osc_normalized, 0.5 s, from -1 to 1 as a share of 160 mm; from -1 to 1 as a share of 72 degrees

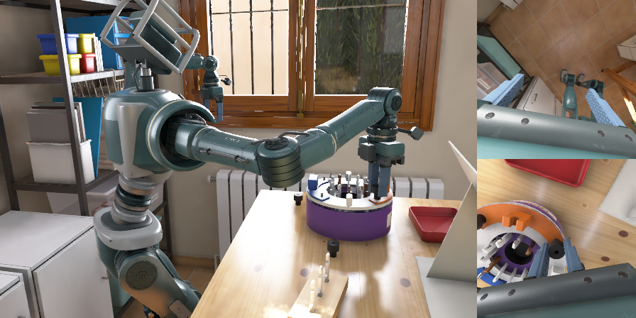R 414 -521 122, -2 -1 -100, -17 -98 2, 25. L 385 325 186, 0 0 -100, 0 -100 0, 110. Base. Camera -310 -1176 465, 46 85 -27, 88 -48 -3

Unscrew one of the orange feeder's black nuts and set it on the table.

[-0.001, -0.001, 0.000, 0.020, 0.002, 0.818, 0.68, 0.000, 0.000, 0.000, 0.000, 0.000, 0.000, -1.00, 0.000, 0.000, 0.000]
